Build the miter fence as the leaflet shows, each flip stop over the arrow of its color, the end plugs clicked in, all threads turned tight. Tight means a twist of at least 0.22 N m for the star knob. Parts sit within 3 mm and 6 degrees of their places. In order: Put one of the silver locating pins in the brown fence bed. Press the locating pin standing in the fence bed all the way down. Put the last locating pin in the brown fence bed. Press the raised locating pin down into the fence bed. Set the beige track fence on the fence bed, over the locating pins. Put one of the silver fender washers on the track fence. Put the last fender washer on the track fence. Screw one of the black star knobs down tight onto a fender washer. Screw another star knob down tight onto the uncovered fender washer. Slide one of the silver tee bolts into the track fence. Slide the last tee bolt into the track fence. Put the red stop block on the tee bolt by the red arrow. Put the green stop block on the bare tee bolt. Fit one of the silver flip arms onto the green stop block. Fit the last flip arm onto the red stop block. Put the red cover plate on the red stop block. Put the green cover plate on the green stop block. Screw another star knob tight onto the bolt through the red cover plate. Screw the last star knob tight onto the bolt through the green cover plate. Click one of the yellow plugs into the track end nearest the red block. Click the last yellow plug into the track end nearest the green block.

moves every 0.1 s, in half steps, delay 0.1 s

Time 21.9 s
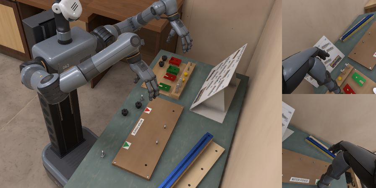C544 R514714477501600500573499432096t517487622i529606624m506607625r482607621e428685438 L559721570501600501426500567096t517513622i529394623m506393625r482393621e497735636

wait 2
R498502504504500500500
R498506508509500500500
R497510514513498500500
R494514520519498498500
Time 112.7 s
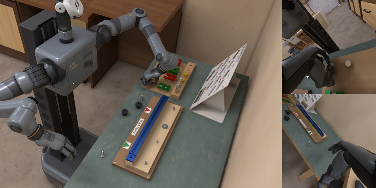C544 R429747412500600499600500491096t517487622i529606623m506607625r482607621e332733453 L527794570501600500600499503013t517475608i526435609m506456573r487459565e505721635

L500480500i500505498m500500497r500500497
L500492500m500500497
Lm500500497r500500497
hold
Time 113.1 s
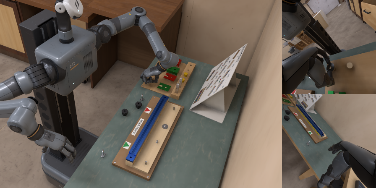C544 R429747412500600499600500491096t517487622i529606623m506607625r482607621e332733453 L527790570501600500600499503013t517475608i526436610m506456569r487459561e505719636

Lm500500497r500499498
hold
L500494500
L499472497500498500500
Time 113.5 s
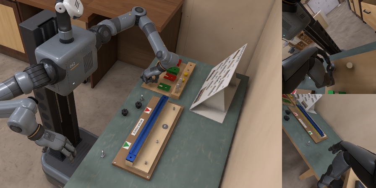C544 R429747412500600499600500491096t517487622i529606623m506607625r482607621e332733453 L527790570501600500600499503013t517475608i526435610m506456566r487459559e505719636

L497446489502496501500
L491428469502490501500
L487424446501482498500
L484434426501474498500
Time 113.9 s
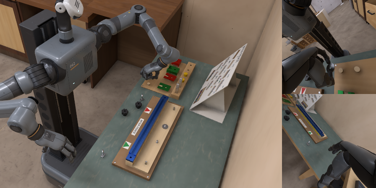C544 R429747413500600499600500491096t517487622i529606623m506607625r482607621e332733453 L526778565501600500600499509013t517475608i526435610m506456566r487458559e505716635

L481452411500470500500
L479468401499468502500e537520463
L482480396499466502500e537528454
L485490393500464500500e537532450
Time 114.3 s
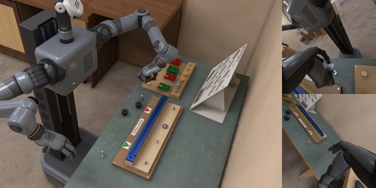C544 R429747413500600499600500491096t517487622i529606623m506607625r482607621e332733453 L522768545501600501595499531013t517475608i526435610m506456566r487458559e511719629

L490496393500462500500
L494498393500462500500
L500500392498462499500
L507502391498462499500
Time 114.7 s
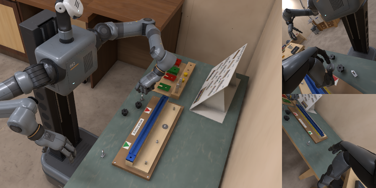C544 R429747412500600499600500491096t517487622i529606623m506607625r482607621e332733453 L520767522500600502583499556013t517475608i526435610m506456566r487458559e519725617

L513502392498464499500
L519502393498464499500
L526502392498462499500e519504429
L532502395498462499500
